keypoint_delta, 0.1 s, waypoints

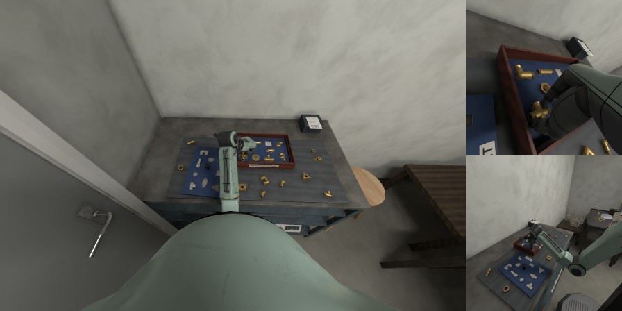R 58 688 528, 1 100 1, 75 -1 66, 14, tips 20 31 149, 21 75 150, 9 54 76, -13 51 68. Base. Camera 1544, 0 80 60, 100 0 0

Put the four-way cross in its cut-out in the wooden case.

R500502499512501509492501491t501511497i501491497m500499501r500500500 B500500501
